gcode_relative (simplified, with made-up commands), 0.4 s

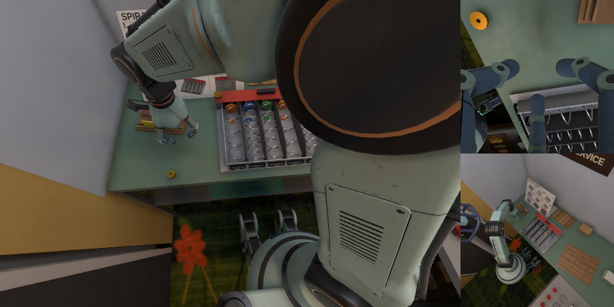R 341 332 130, 0 -1 -100, 76 -66 1, 44, tips 0 -30 146, 26 15 146, -26 15 147. Base. Camera 40 204 602, 42 -4 -90, -9 -100 0

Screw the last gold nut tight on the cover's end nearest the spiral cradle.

G91 G1 X-64.6 Y42.2 Z-39.2 A0.3 B-0.2 C40.0 S43.9
